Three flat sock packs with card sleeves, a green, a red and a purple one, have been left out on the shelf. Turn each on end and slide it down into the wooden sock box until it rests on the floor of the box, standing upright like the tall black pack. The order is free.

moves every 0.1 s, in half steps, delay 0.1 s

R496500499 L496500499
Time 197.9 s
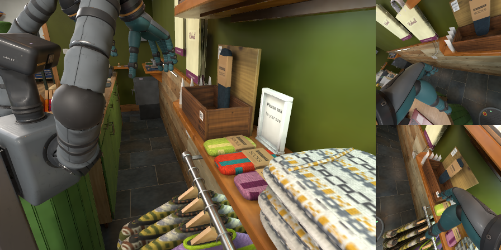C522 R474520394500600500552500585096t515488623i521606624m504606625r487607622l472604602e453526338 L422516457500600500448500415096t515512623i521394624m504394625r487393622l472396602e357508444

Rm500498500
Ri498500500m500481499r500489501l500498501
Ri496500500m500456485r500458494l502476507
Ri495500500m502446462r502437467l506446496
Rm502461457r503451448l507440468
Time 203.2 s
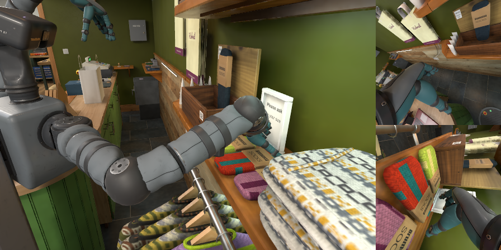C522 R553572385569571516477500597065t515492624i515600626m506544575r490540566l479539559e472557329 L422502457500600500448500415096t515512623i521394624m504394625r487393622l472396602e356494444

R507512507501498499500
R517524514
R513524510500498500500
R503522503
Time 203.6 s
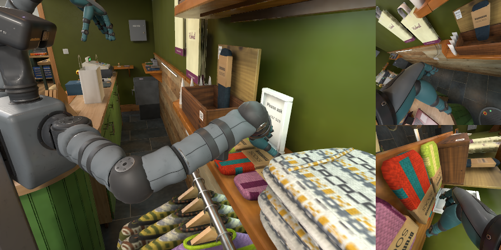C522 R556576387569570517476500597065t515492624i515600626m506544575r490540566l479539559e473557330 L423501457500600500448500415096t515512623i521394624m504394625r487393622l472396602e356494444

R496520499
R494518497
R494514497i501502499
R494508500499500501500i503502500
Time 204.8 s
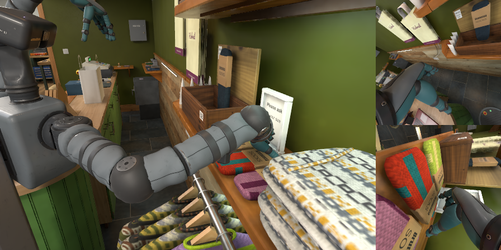C522 R556577387568571518476499597065t515492624i519600626m506544575r490540566l479539559e474557330 L422502457500600500448500415096t515512623i521394624m504394625r487393622l472396602e356494444

R497518497
R496514499i499501499
hold
hold
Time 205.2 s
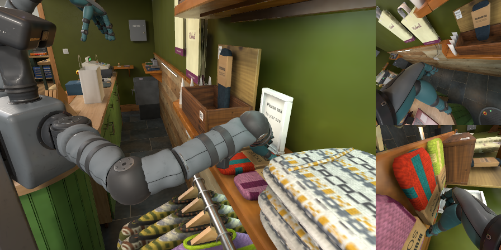C522 R556579386569570518476499597065t515492624i513600625m506544575r490540566l479539559e473558330 L422501457500600500448500415096t515512623i521394624m504394625r487393622l472396602e356494444

Ri502502499
R499502499
R499490499i503503499
R499478499i503503499
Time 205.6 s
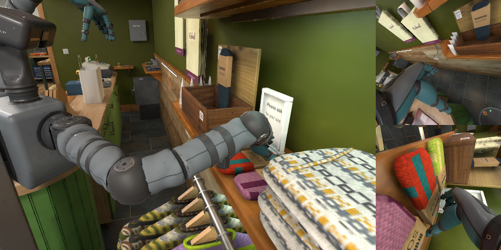C522 R556579386568571518476499597065t515492624i514600625m506544575r490540566l479539559e473558330 L422502457500600500448500415096t515512623i521394624m504394625r487393622l472396602e357494444

R497478506
R492488511i500503499
R490502510i499503499
R493512504
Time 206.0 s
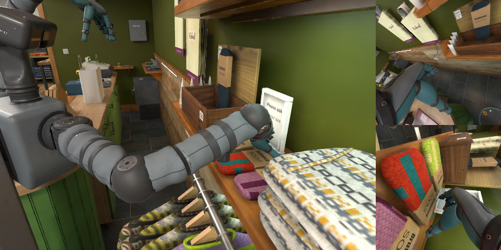C522 R556576388568571517476499597064t515492624i516598626m506544575r490540566l479539559e474557330 L423502457500600500448500415096t515512623i521394624m504394625r487393622l472396602e356494444

R497516500i499503499
R499518499
R497512500
Rt501501500
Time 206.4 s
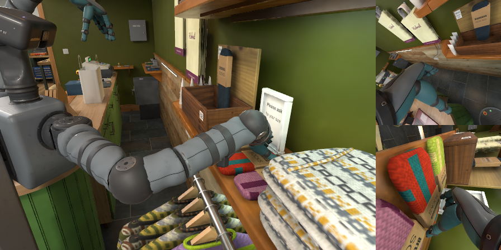C522 R556580388569571517476499597066t514491624i515600626m506544575r490540566l479539559e473557330 L422501457500600500448500415096t515512623i521394624m504394625r487393622l472396602e356494444

Rt501502501
hold
Ri500500499
Ri500498500
Rt501501500
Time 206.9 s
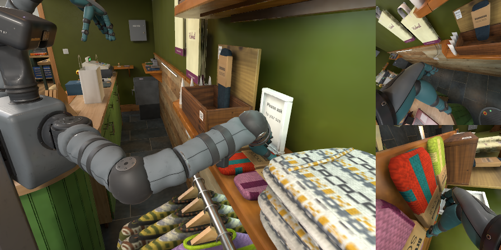C522 R556580388569571517476500597065t514491624i515598626m506544575r490540566l479539559e473557330 L422502457500600500448500415096t515512623i521394624m504394625r487393622l472396602e356494444

R496500499t501505502i500502500m500500499
Rt501511502i501499500m500500497r500501498l500500498
Rt501515503i501494501r500500497
Rt501511502i500491502m500500497r500500497l500500497
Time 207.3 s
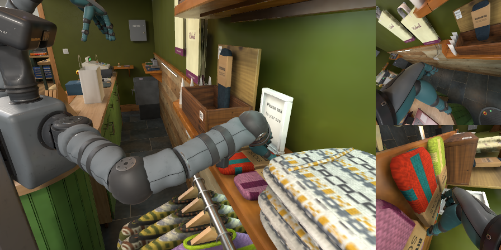C522 R556580388568571517476499597060t514496625i515597626m506544573r490540565l479539558e473557330 L423502457500600500448500415096t515512623i521394624m504394625r487393622l472396602e356494444

Rt501510501i500489502m500500497r500500497
Rt501509501m500500497r500500497l501501498
Rm500500497r500500497l501501498
Rm500500497r500500497l500501498
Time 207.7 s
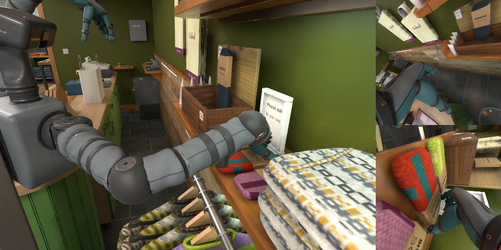C522 R556580388568571518476499597056t515497625i515594627m506544569r491540561l479540555e473557330 L422502457500600500448500415096t515512623i521394624m504394625r487393622l472396602e356494444

hold
Rt500509501i501493501m500500497r500501497l500500498
hold
R497498497m500500497l500501498
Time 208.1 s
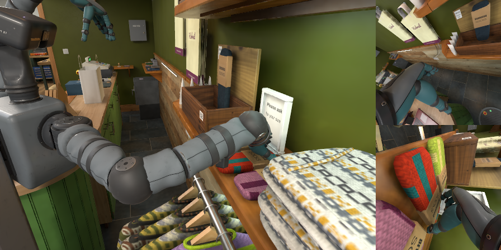C522 R556580388568571518476499597054t515499625i515593627m506544565r491541558l479540553e473557330 L422502457500600500448500415096t515512623i521394624m504394625r487393622l472396602e356494444

Ri500493501m500501498r499501499
hold
hold
R493474499t499505500i501495500r500501499
R490448499t499504500i501496500
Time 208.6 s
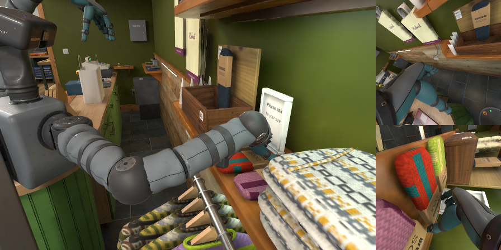C522 R556580388568571517476499597053t515500625i515592627m506545563r490542557l478542551e473557330 L423502457500600500448500415096t515512623i521394624m504394625r487393622l472396602e356494444

R487438499i500497500r500501499
R484436496500500497500r500501500
R477430495501500493500
R473424493503500489500t500503500m500500501r500500501
